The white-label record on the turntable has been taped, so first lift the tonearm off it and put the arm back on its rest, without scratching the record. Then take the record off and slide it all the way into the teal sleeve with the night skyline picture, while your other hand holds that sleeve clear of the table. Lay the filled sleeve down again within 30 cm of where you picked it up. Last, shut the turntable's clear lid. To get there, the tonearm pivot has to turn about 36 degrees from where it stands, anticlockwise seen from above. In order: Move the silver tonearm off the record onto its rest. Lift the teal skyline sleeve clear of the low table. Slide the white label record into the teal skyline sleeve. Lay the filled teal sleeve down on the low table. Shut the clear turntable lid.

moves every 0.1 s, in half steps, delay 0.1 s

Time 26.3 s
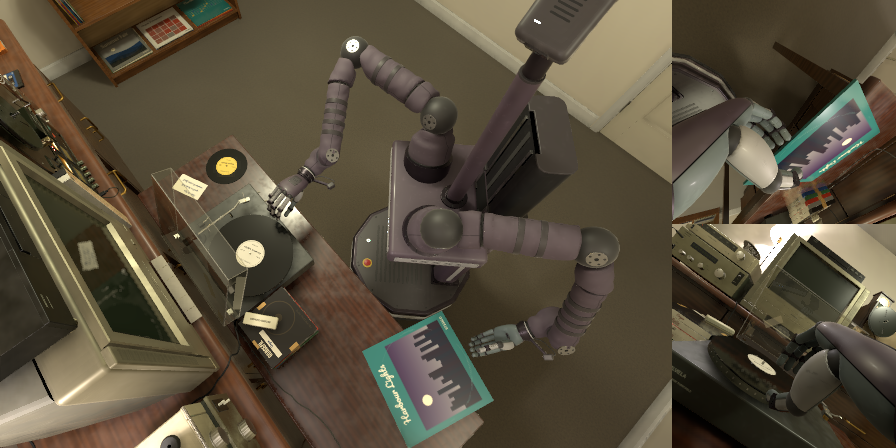C567 R447790378452567443457426449040t515515639i521569641m504569640r487570636l473573621e511722497 L612816267404498471500400506045t515488639i521428640m504428640r487427636l473425621e650705319

R494516496 L508538512504476514500
R497510497 L503522507503486507500
L502512504502492504500
R500502500
hold
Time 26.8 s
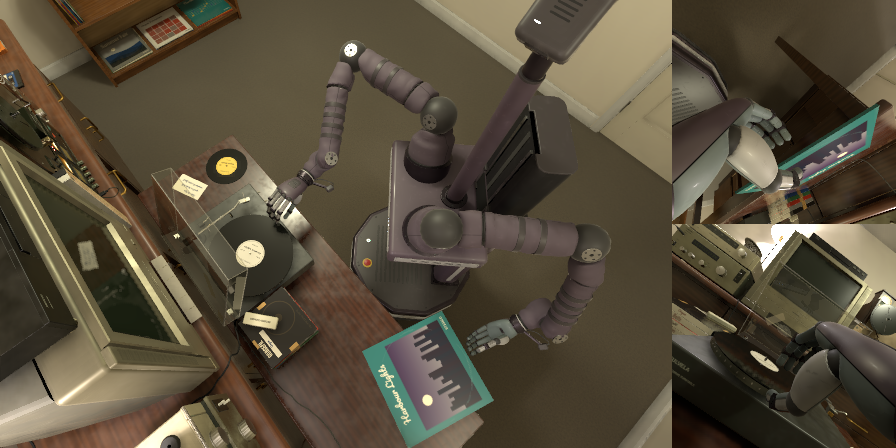C567 R446793378452567443457426449040t515515639i521569641m504569640r487570636l473573621e510725496 L613822268410491457508400504045t515488639i521428640m504428640r487427636l473425621e654716326

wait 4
R497502499 L499500498
hold
hold
hold
L487500495t500498500i500502500m500502500r500503500l500502500
L474500490t500494500i500507500m500507500r500507500l500507500
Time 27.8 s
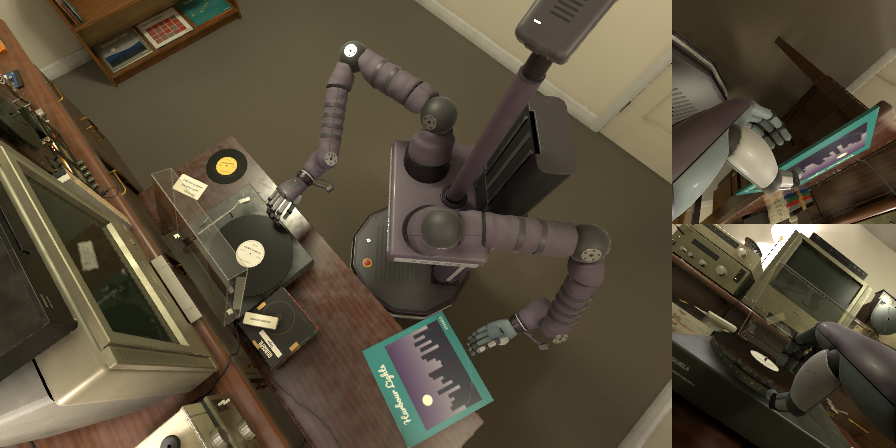C567 R446793378452567443457426449040t515515639i521569641m504569640r487570636l473573621e510726496 L613823268410491457508400504045t515488639i521428640m504428640r487427636l473425621e654716326

L454500479t500493499i500503499m500501500r500505500l500505500
L440500472t500497500i500503500m500503500r500504500l500504500
L431500467t500497500i500504500m500504500r500505500l500505500
L426500467t500497501i500503501
L429500468t500496500i500504500m500504500
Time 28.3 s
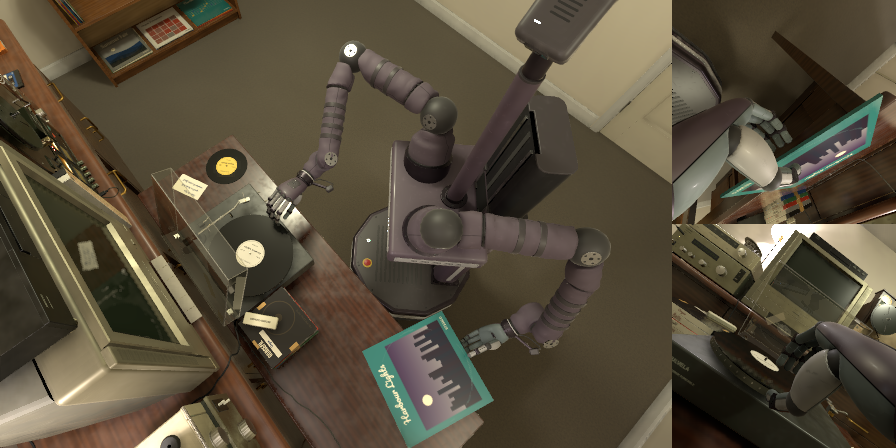C567 R446793378452567443457426449040t515515639i521569641m504569640r487570636l473573621e510726496 L604823263410491457508400504033t515482639i521434640m504433640r487435636l473432621e654716323

L430500470t500496499m500501500
L440500472t501486497i500508498m500504499
L448500477t500497500i500502500m500501500
L461498482t500493499i500504499m500503500
L473498488t499507502i500497501m500500501
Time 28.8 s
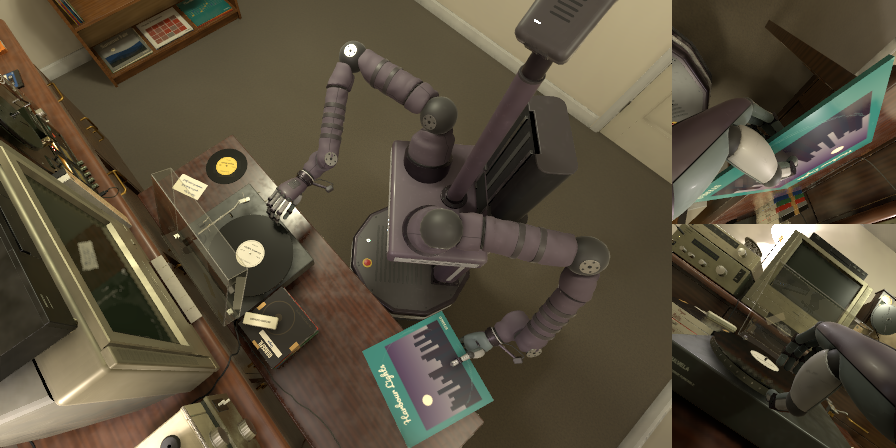C567 R446793378452567443457426449040t515515639i521569641m504569640r487570636l473573621e510726496 L591823257410491457508400504015t516470638i521442640m504439640r487438636l473435621e653718318

hold
hold
hold
hold
Lt500494500i500505500m500505500r500505500l500506500
hold
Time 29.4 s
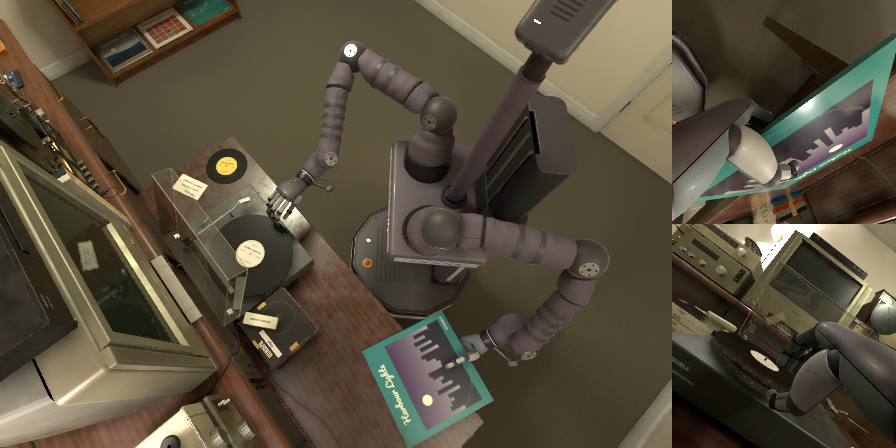C567 R446793378452567443457426449040t515515639i521569641m504569640r487570636l473573621e510726496 L587823255410491457508400504023t515477640i521439641m504439641r487438636l473435621e652718316

Lt500494500i500505500m500505500r500505500l500506500
Lt500495500i500505500m500505500r500505500l500506500
Lt500495500i500505500m500505500r500505500l500506500
Lt500495500i500505500m500505500r500505500l500506500
Lt500495500i500505500m500505500r500505500l500506500
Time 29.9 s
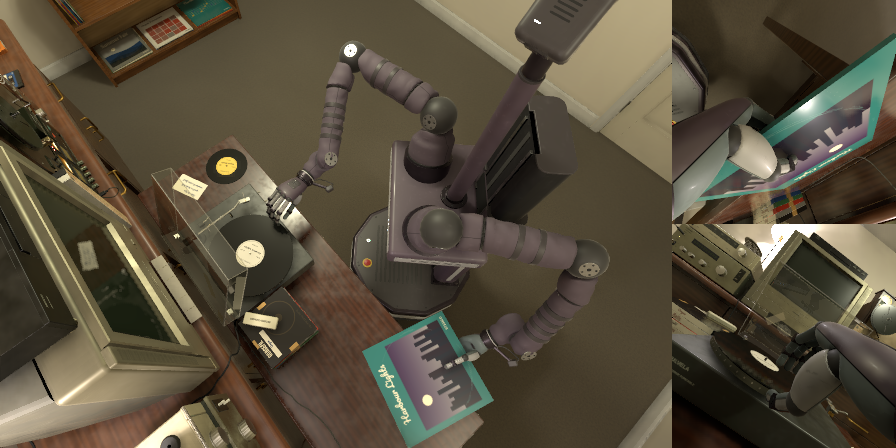C567 R446793378452567443457426449040t515515639i521569641m504569640r487570636l473573621e510726496 L587823255410491457508400504005t515467640i521448641m504448641r487447636l473446621e652718316

Lt500496498i500502499m500501499r500506500
Lt501485494i499507496m500503497
Lt503475490i499511494m500505496r501504498
Lt503473489i499513494m500507497r501505498
Lr501505497
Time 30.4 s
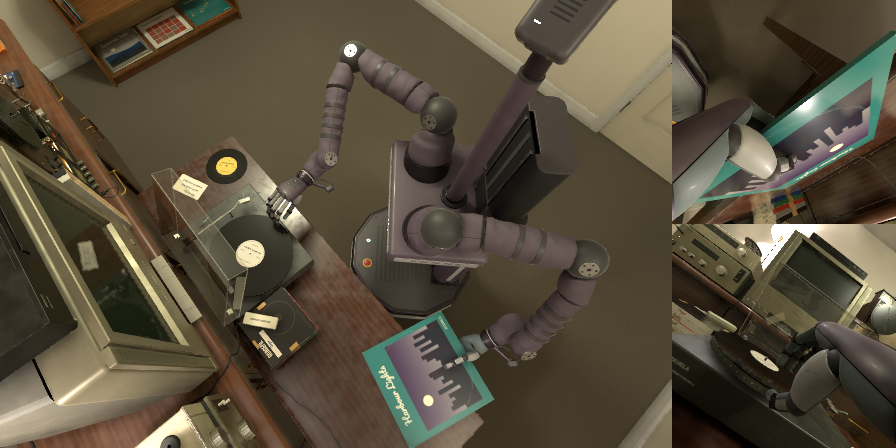C567 R446793378452567443457426449040t515515639i521569641m504569640r487570636l473573621e510726496 L587823255410491457508400504000t515465639i522450640m504450640r487451637l473451621e652718316

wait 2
R496504495496500502500
R492510488495500504500
R486514484495502504500
R485512480495502504500
R483508481 L498500501503500501500
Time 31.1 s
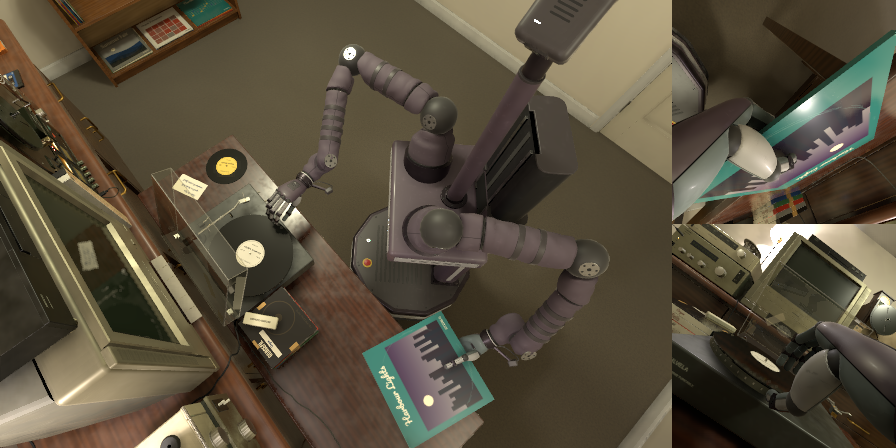C567 R445794376451565442458424450040t515515639i521569641m504569640r487570636l473573621e509729496 L587823255410491457508400504000t515465639i522451640m504450640r487451636l473451621e652718316

R486502482
R489498490
R495492493 Lm501506497l500502499
R497486499
R497480499
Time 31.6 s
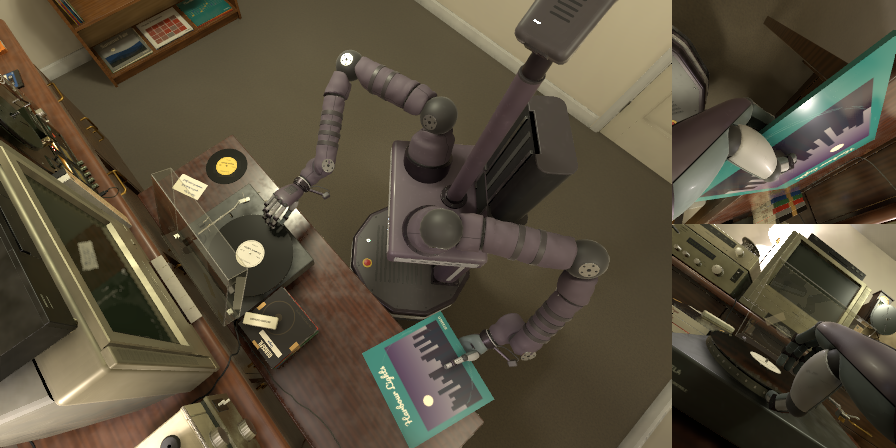C567 R442795373450564442458423451042t515513639i521569641m504569640r487570636l473573621e507732493 L587823255410491457508400504000t515465639i522451640m504450640r487451636l473451621e652718316

R497478499t500503500
R498480496499500503500t500504500
R498486495493500505500
R495494493491500509500t501506500
R492498492489500509500
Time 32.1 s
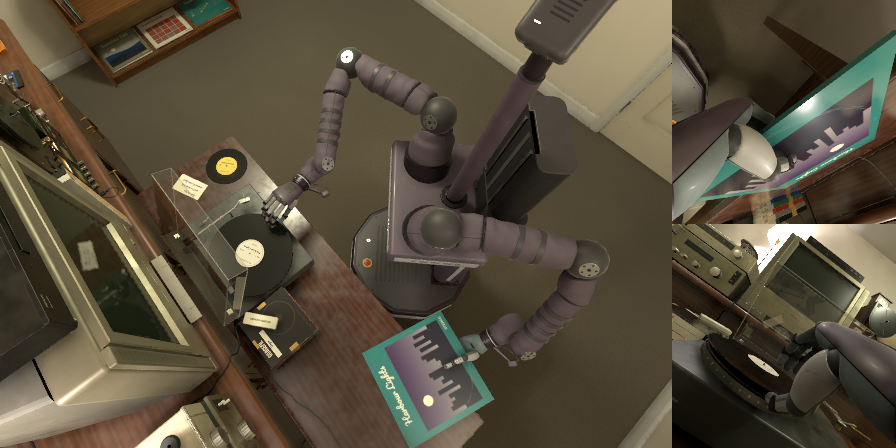C567 R442791372450563441459423452044t515510640i521569641m504569640r487570636l473573621e507729493 L587823255410491457508400504000t515465639i522451640m504450640r487451636l473452621e652718316

R491502491488500512500t501507500
R491504491488500512500t500505500
R489504490485500511500e515578504
R485504487485500511500e513574499
R485504485487500510500t500500499e510568493
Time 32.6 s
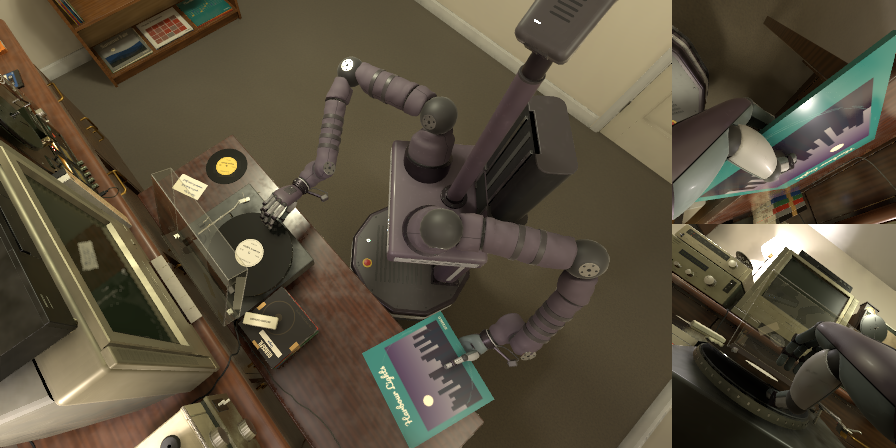C567 R440791370445554436465416459037t515517640i521569641m504569640r487570636l473573621e509741494 L587823255410491457508400504000t515465639i522451640m504450640r487451636l473452621e652718316

R482502479489500509500
R481500476491500509500t500499500 Lr501506497l501501499
R481496478491500509500t500499500
R486490482489500509500t500499500
R493482494484500514500t500499500
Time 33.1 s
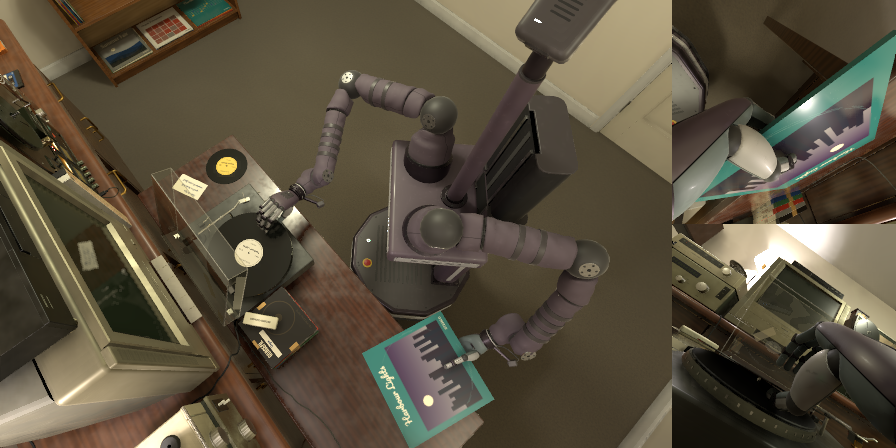C567 R436791366442545432471411466038t515516639i521569641m504569640r487570636l473573621e509753491 L587823255410491457508400504000t515465639i522451640m504450640r487451636l473452620e652718316

R501476502479500518500t500499500
R506476508476500519500
R509478511476500519500
R509480511476500519500 Lm500505498l499500500
R509482511478500519500
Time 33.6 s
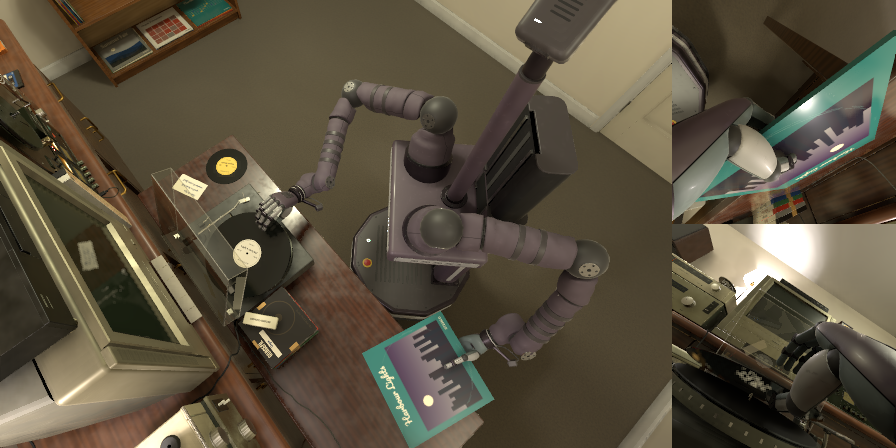C567 R436786365438528427482404479040t515514639i521569641m504569640r487570636l473573621e512763490 L587823255410491457508400504000t515465639i522451640m504450640r487451636l473452620e652718316

R507488506484500514500
hold
hold
Rt500501501 Lr502507496l501501500
hold
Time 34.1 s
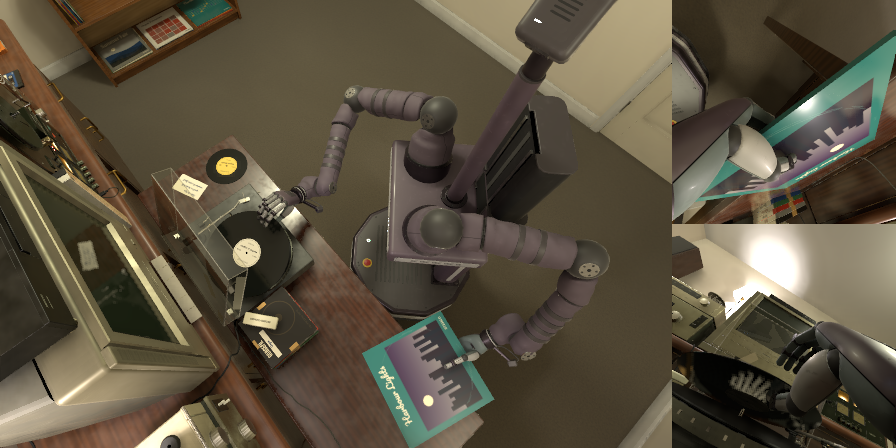C567 R437783366436515425490401489041t515514639i521569641m504569640r487570636l473573621e514768488 L587823255410491457508400504000t515465639i522451640m504450640r487451636l472451620e652718316

hold
Rt500501499i500495500m500495500r500495500l500495500 Li497512494r501506497
Rt500500499
Ri500495500m500495500r500495500l500495500
Ri500495500m500495500r500495500l500494500
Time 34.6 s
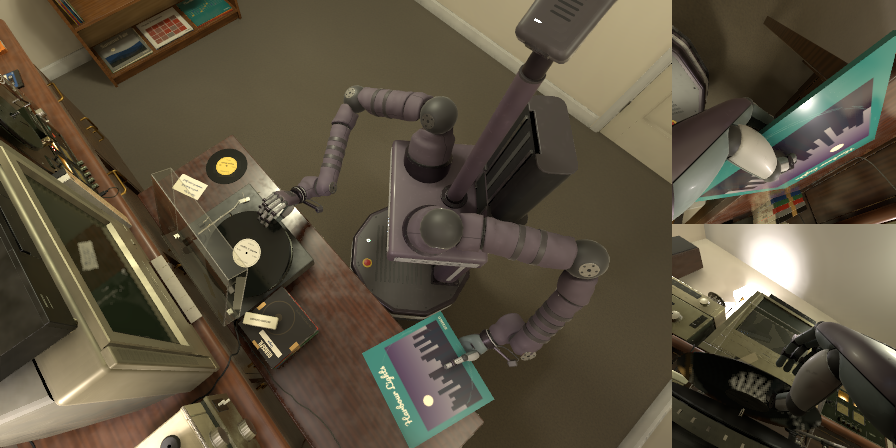C567 R437783366436515425490401489037t515514640i521565641m504566640r487566636l473569621e514768488 L587823255410491457508400504000t515465639i520451640m504450640r488451636l473451621e652718316

Ri500495500m500495500r500495500
Ri500495500m500495500r500495500l500494500
Ri500495500m500495500r500495500l500494500 Lt503475490i500511495
Ri500495500m500495500r500495500l500494500
Ri500495500m500495500r500494500l500494500
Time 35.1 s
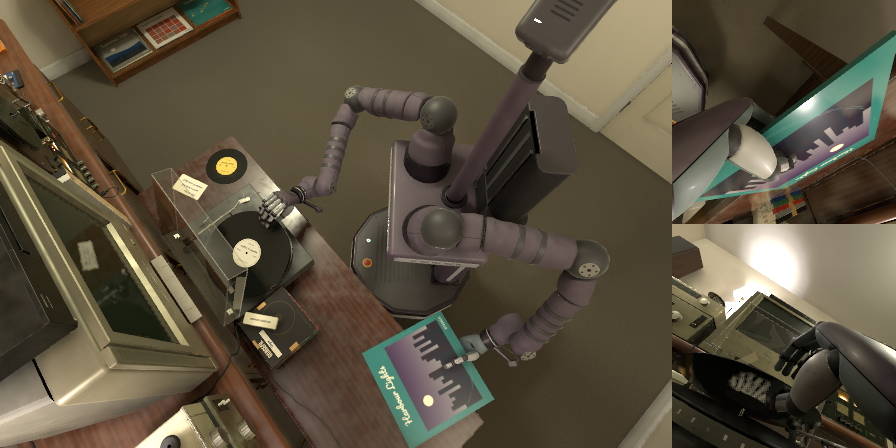C567 R437783366436515425490401489030t515513639i521558641m504558641r487559636l473560621e514768488 L587823255410491457508400504000t515465639i520451640m504450640r488451636l473451621e652718316

Ri500495500m500495500r500494500l500494500
Ri500495500m500495500r500494500l500494500
Ri500495500m500495500r500494500l500494500
Ri500495500m500495500r500495500
Rt500507500i500499499m500500499r500496500l500497500
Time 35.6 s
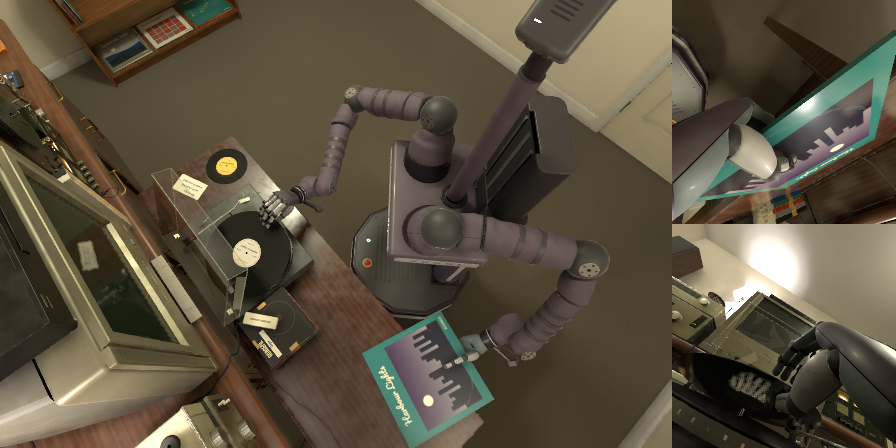C567 R437783366436515425490401489022t515513639i521549641m504550641r487549636l473550621e514768488 L587823255410491457508400504000t515465639i521451640m504450640r488451636l473451621e652718316

Rt501516498i499496497m500499498
Rt502524495i499492495m500497497
Rt502526493i499490494m500495497
Rt501517495i499493496
Rt501517496i498488496m500493499r500497499l500497500
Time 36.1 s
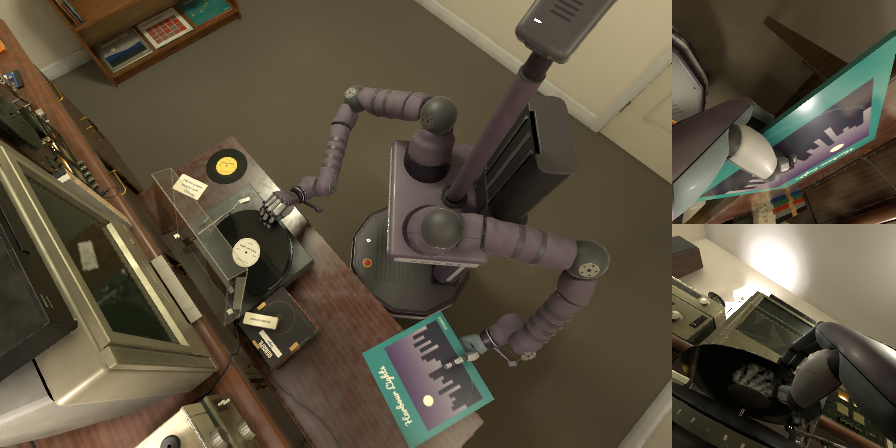C567 R437783366436515425490401489000t516531637i520543637m504545638r487545636l473548621e514768488 L587823255410491457508400504000t515465639i521451640m504450640r488451636l473451621e652718316

Ri498486495r501496498
Rt501518494i499485494m501492498r501496498
Rt502521493i500484493m501493497
Rm501493498r500500501
Ri499485493
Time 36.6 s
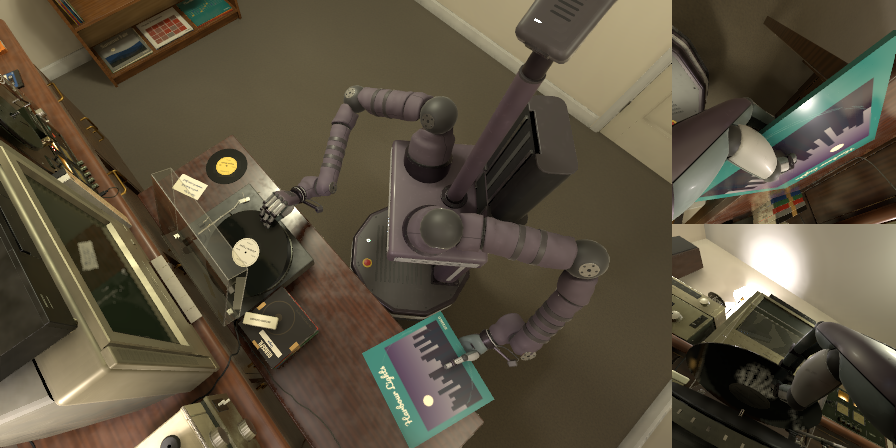C567 R437783366436515425490401489000t516530638i519541639m504542639r488542635l473545621e514768488 L587823255410491457508400504000t515465639i521451640m504450640r488451636l473451621e652718316

hold
hold
R502490504t502523492m500494496r501497498 L501492502
R506480508498500501500 L503482501
R511464515497500503500 L504466505
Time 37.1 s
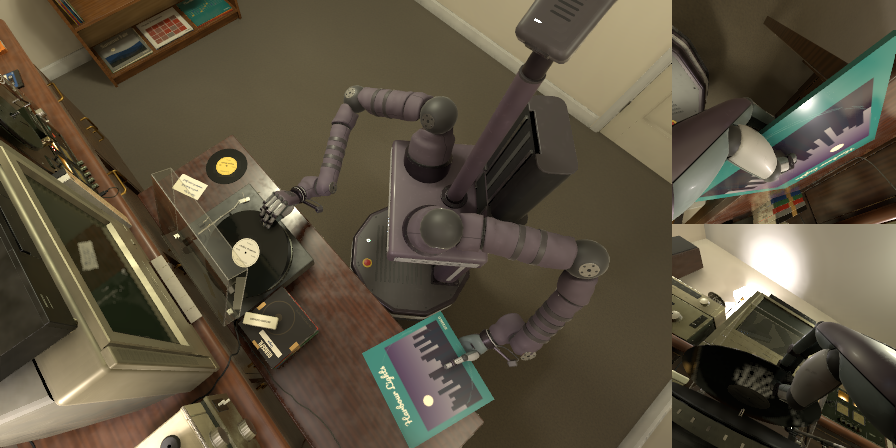C567 R437783366436515425490401489000t516530639i519541640m505541640r488542636l473545621e514768489 L587823255410491457508400504000t515465639i521451640m504450640r488451636l473451621e652718316

R515452520495500504500r500499500e515492524 L506456504
R517444523493500505500 L507446506
R519440522492500506500 L507442506i498513494l499501500
R520436526492500506500 L508442508
R524434529491500509500 L508442508
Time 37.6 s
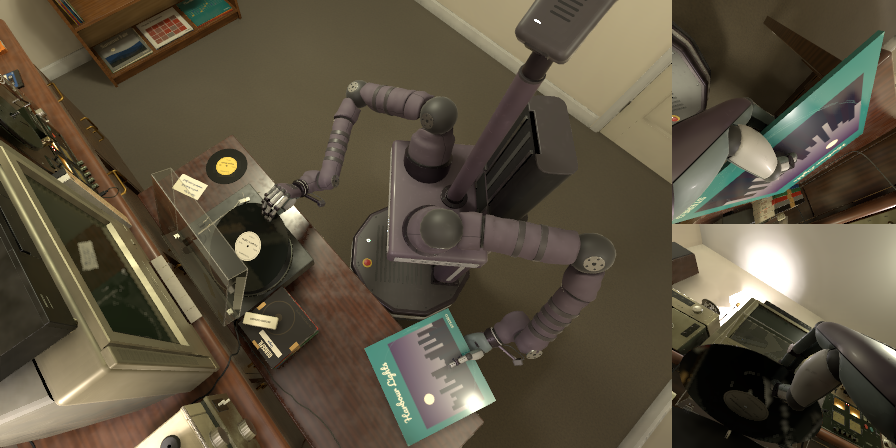C567 R440773370436511424493401492000t516530638i519541640m505541639r488541635l473545621e517765493 L588814256410492457508400503000t516465639i522449640m504450640r488453635l473452620e651709318

R528432534491498509500t501523492i498484491 L507442506
R528432534489498509500 L507444506
R526438528491500509500m500494496r500501500l500499499 L505454507
R519452524492500506500 L504466505
R513472514
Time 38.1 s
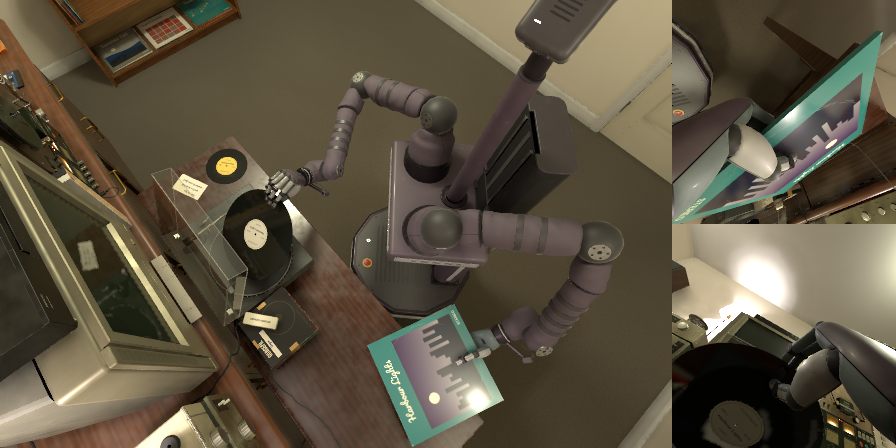C567 R445759376436503424498400498000t517530638i522542641m505541639r488541636l472545621e521761500 L590803257410492457508400503000t516465639i521449640m504451640r488453635l472453620e648698321

R506486508t500522492i496483490r500498499
hold
L500498500498500501500
Rt500522493i497482489l501499500
hold
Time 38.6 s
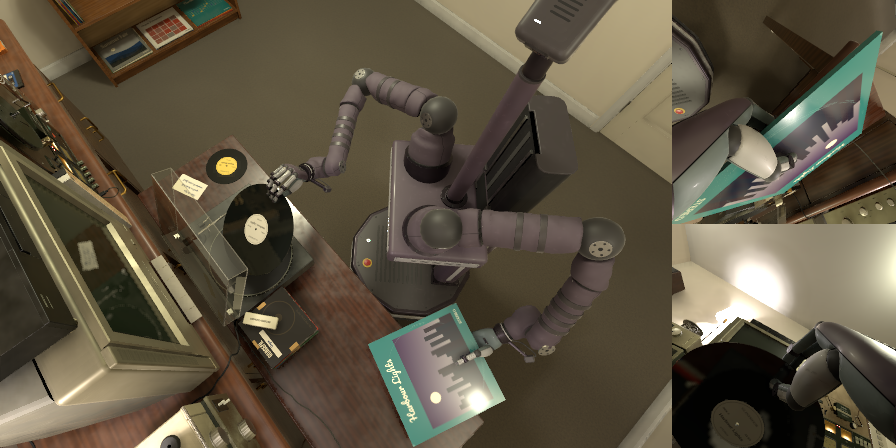C567 R447755378436500424499400500000t517530638i520542641m505541639r488541635l472545621e522760501 L590801258410492457508400503000t516465639i521449640m504451640r488453635l472453620e648696321

Rl501505500
Ri496482489
Rl501505500
Rr501498499l499504499
Rl499501499 Lt500476491i498514494r500502498l500499500
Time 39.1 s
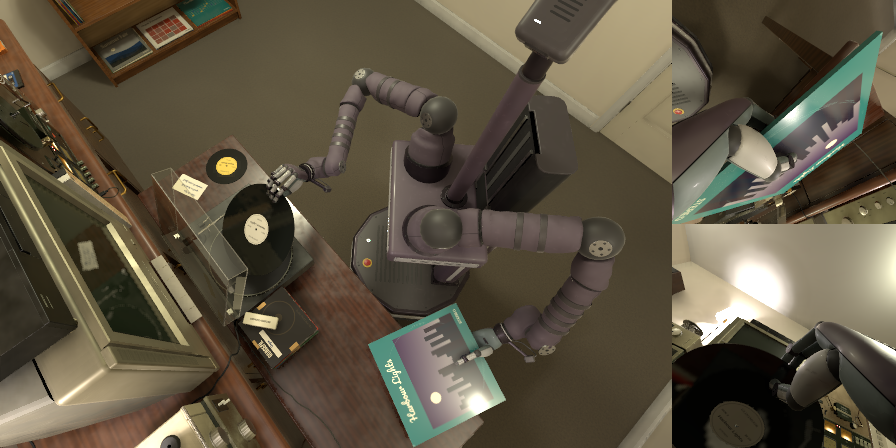C567 R447756378436500424499400500000t517530638i521542641m505541639r488541635l474549621e522760501 L590801258410491457508400504000t516465639i521449640m504451640r488453635l472453620e648696322

Rl499498498
hold
hold
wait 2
Lt501476490m500505497r500501499l500498499
hold
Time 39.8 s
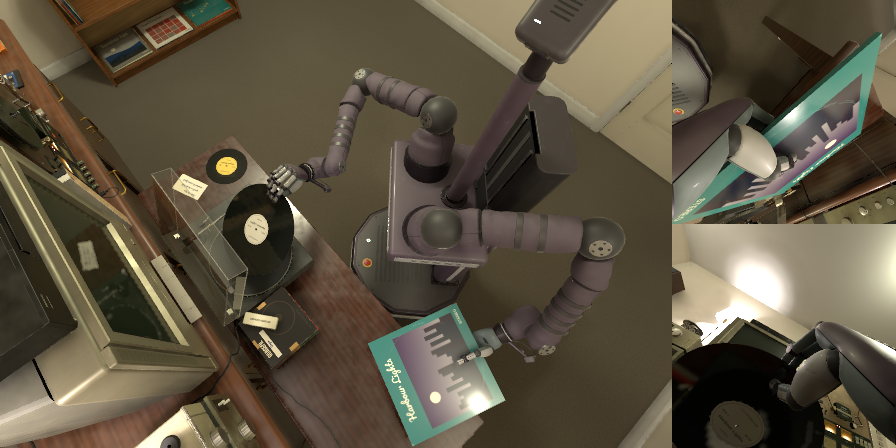C567 R447756378436500424499400500000t517530638i521542641m505541639r488541635l473548618e522760501 L590801258410491457508400504000t516464639i521449640m504450640r488453634l472452620e648696322

hold
Lr501502499
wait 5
R505480502499498503500 L488480499504504500500
R511460506501496502500e506480515 L475458493507510501500
R522428510501492502500e511460526 L459428487512516503500
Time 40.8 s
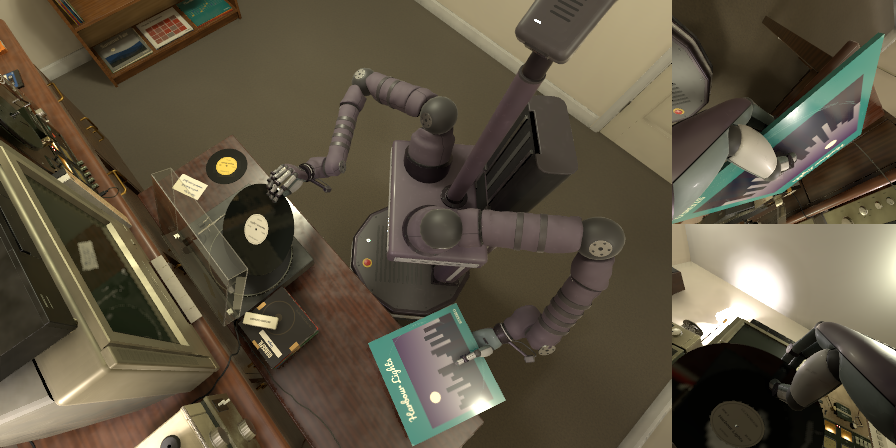C567 R447755378436500423500400500000t517530638i521542641m505541639r488541635l473548618e522759502 L590800258410491457508400503000t516464639i521449640m504450640r488452634l472450620e647696321

R528408514503490501500e515442533 L447408484517520503500
R529392516502488504500e515432535 L443394484517522503500
R524386515502486504500e512420532 L438390484517522503500
R515384515502486504500e513422529 L439390486515520504500
R509382516503486503500e512420523 L438390488512518503500
